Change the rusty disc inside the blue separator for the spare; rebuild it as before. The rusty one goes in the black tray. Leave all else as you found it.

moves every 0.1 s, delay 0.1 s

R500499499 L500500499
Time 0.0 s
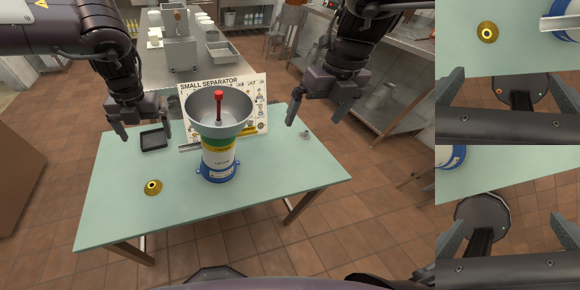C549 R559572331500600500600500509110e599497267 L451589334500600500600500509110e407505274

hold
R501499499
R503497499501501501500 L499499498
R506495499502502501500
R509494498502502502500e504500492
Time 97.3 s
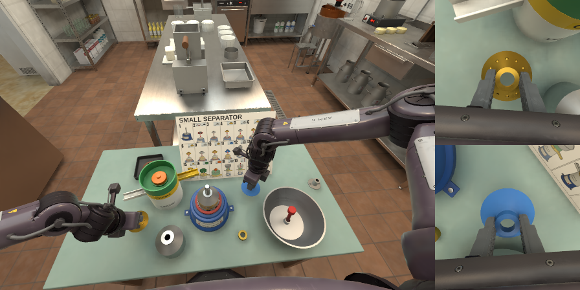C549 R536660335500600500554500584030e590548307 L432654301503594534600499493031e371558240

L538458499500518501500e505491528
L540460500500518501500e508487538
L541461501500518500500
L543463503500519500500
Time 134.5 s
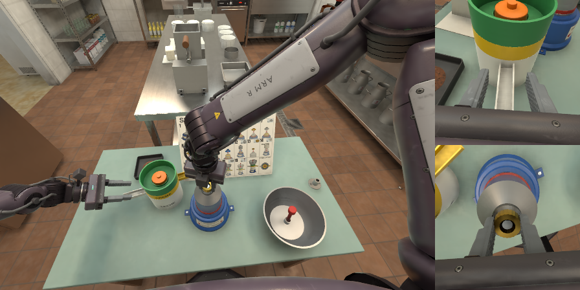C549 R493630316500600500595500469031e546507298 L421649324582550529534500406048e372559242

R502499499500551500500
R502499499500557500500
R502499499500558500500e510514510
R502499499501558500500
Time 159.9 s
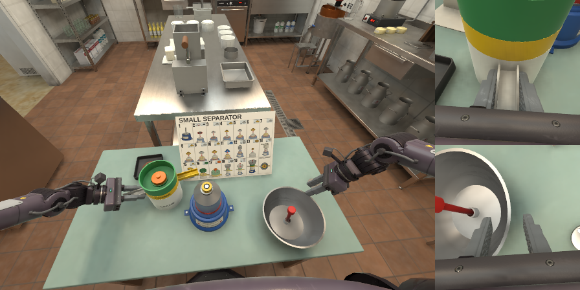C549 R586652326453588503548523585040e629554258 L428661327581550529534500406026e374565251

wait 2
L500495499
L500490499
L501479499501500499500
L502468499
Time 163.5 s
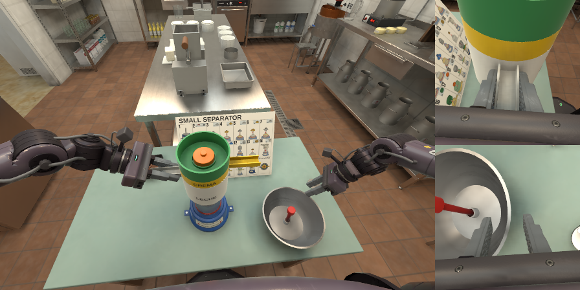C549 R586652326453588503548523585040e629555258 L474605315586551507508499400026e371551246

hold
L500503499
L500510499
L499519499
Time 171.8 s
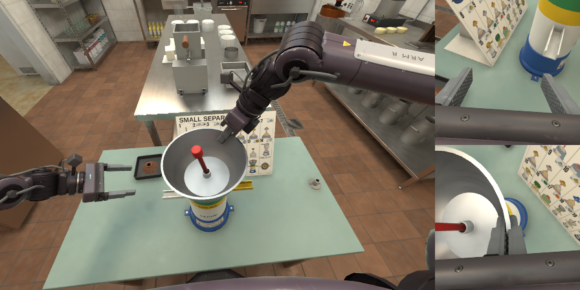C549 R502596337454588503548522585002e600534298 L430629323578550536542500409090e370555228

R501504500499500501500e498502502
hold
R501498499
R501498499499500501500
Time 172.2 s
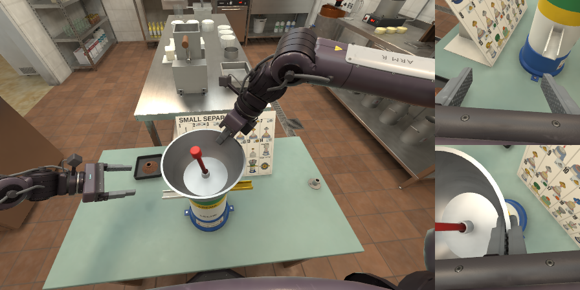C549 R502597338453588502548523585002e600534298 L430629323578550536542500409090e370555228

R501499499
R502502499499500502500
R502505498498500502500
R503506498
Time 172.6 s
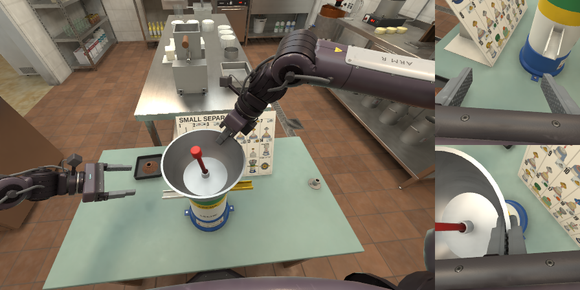C549 R502599338452588501547525585002e601535298 L430629323578550536542500409090e370555228

R502506499
R501506499
R501505498
R501502498
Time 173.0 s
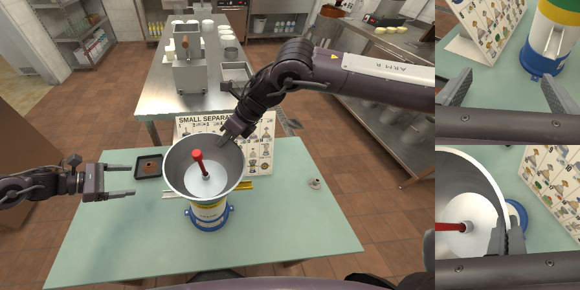C549 R502602338452588501547525584002e601537298 L430629323578550536542500409090e370555228

R501500499
hold
R502499499
hold
R501499498
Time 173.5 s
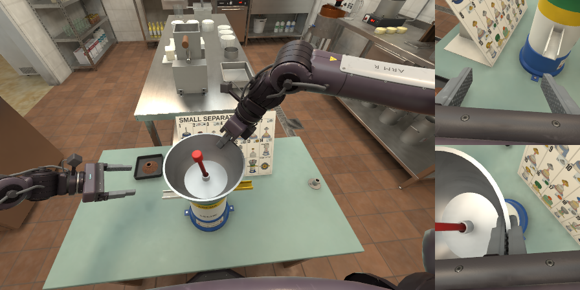C549 R503602338452588501547525584002e601537298 L430629323578550536542500409090e370555228

R501499498500500500538
hold
R501499499
hold
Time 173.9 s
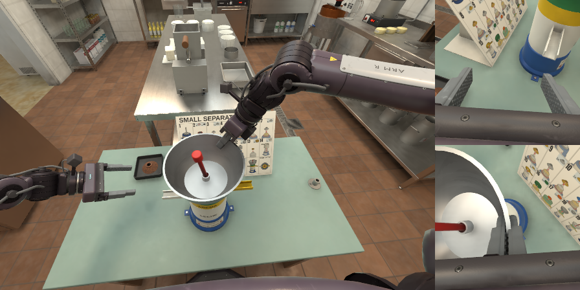C549 R502602338452588501547525585003e601537299 L430629323578550536542500409090e370555228

hold
hold
hold
hold
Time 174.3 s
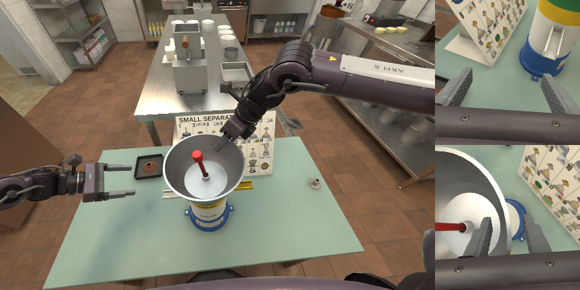C549 R502602338452588501547525584040e601537299 L430629323578550536542500409090e370555228

R502499499
R504495498
R507488498500500500512
R511480498
R513475497500499500500
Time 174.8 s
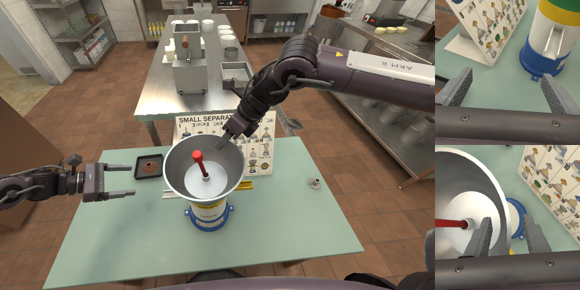C549 R505597338452588501547525584040e602535297 L430629323578550536542500409090e370555228

R508474492501497500500
R500476486503495499500e500485495
R492479480506491497500e493483499
R486481476509488495500
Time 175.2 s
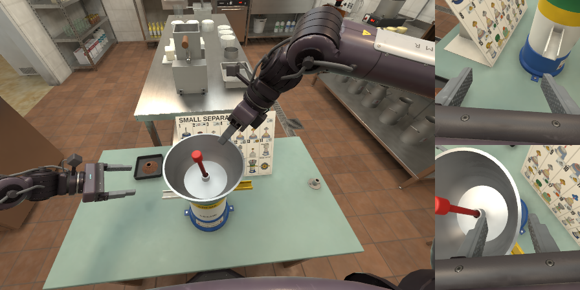C549 R505587333454589501541520589052e603530294 L430629323578550536542500409090e370555228

R482484474509487495500
R481486474509486495500
R480488474509486495500
R480491475508486495500
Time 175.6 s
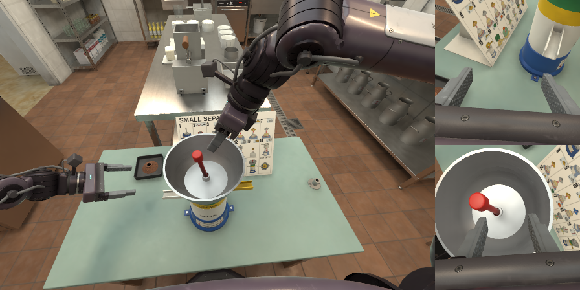C549 R498581323459591505524506597052e598524296 L430629324578550536542500409090e370555228

R482499481506488496500
R486507488504492497500
R491513494502496498500
R494515499
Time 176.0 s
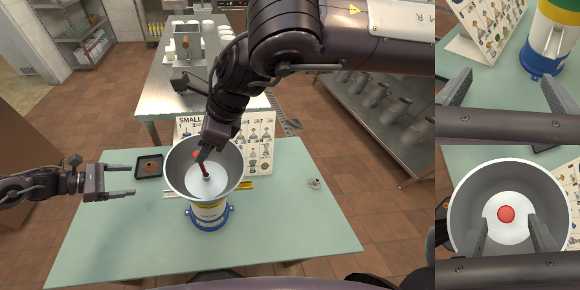C549 R490583316464593507509496600052e589520299 L430629324578550536542500409090e370555229

R496514500e494503505
R497511500e496502503
R498508499
R499505499
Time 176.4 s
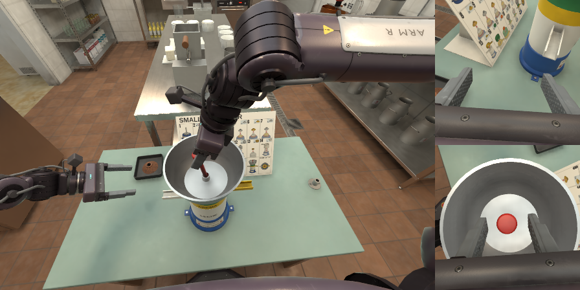C549 R488589316465593507509496600052e586521301 L430629323578550536542500409090e370555228

R500502500
hold
hold
R501499498500500500462
R501499498
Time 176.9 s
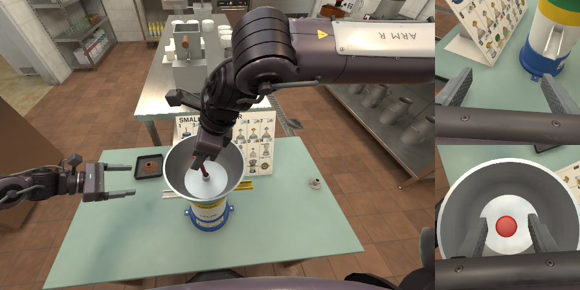C549 R487589317464593507509496600052e586521301 L430629324578550536542500409090e370555228

hold
hold
hold
hold
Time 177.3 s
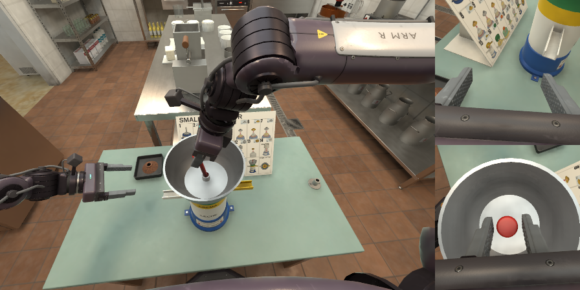C549 R487589316465593507509496600029e586521301 L430629324578550536542500409090e370555228

hold
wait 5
R503500499
hold
hold
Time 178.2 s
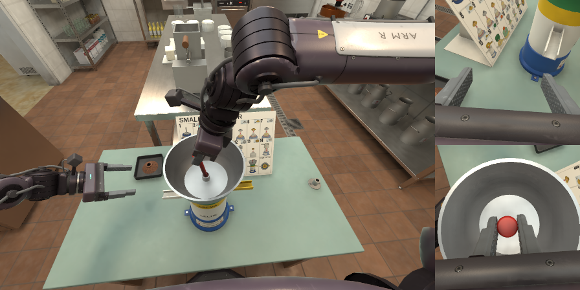C549 R488589316464593507509496600024e586521301 L430629324578550536542500409090e370555228

hold
R503500499500500501500
R504499499500500503500
R506499499500500504500
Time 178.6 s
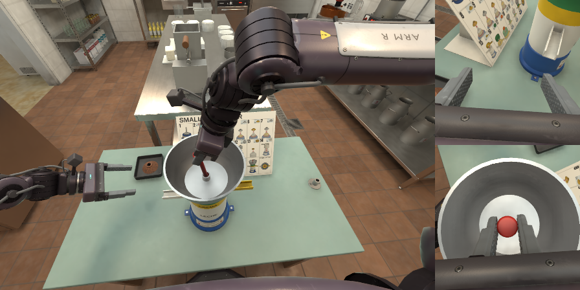C549 R488589317463593507509497600024e588522301 L430629324578550536542500409090e370555228

R506499499500500505500
R506499499499500505500
R505499499499500504500
R504499500499500504500
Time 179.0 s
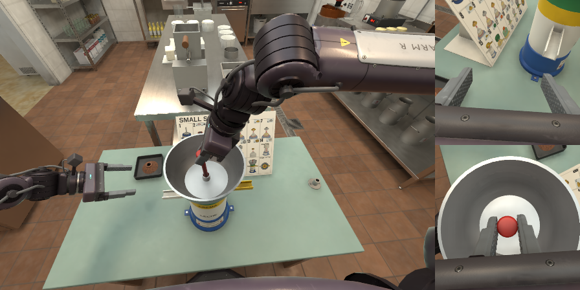C549 R490589317456590506509498600024e595526299 L430629324578550536542500409090e370555228

R504499499500500503500
R503499499500500502500
R503499499500500502500
hold
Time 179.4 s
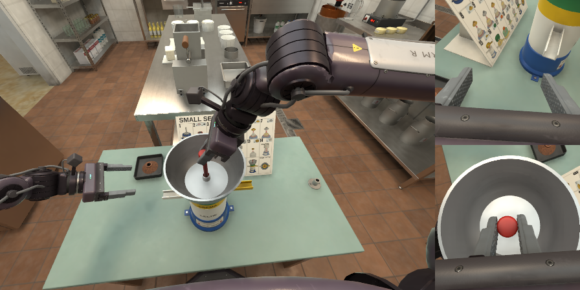C549 R491589317452588505510499600024e598528297 L430629324578550536542500409090e370555228

R502499499500500501500
hold
R501500499500500501510
R501500499500500500503
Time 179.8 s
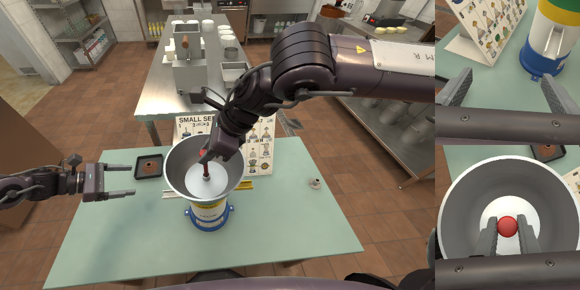C549 R491589317451587505510499600024e599528297 L430629324578550536542500409090e370555228

R501499499500500500520
R501499499
hold
hold
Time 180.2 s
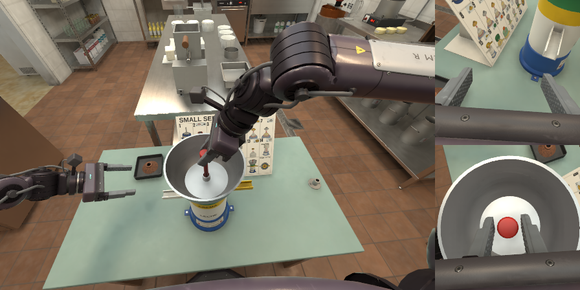C549 R491589317451587505510499600041e599529297 L430629324578550536542500409090e370555228

hold
hold
hold
hold
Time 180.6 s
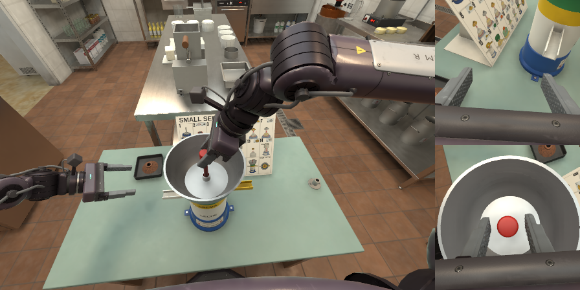C549 R491589317451587505510499600044e599529297 L430629324578550536542500409090e370555228

R502498499
R504494498
R508487498500500500540
R513479498500500500540
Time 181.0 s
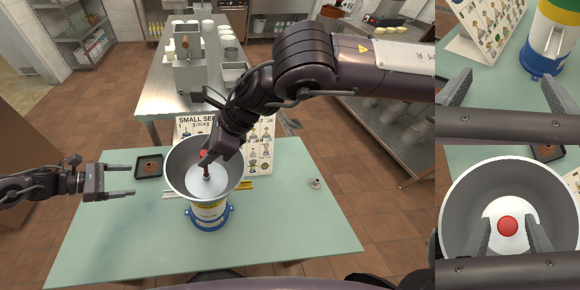C549 R492587317451587505510499600044e600528296 L430629324578550536542500409090e370555228

R518474497500500500540
R525478498500500501540e518496482
R532486500500501501538
R542498503500502502500
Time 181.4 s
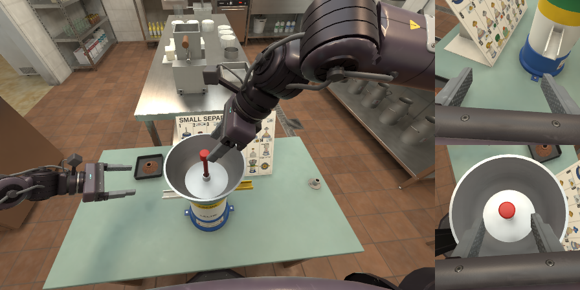C549 R501578316450587505510499600074e609527288 L430629324578550536542500409090e370555229

R550508505500502503500
R552515506500503503500
R551517506501503503500
R547517505501503503500
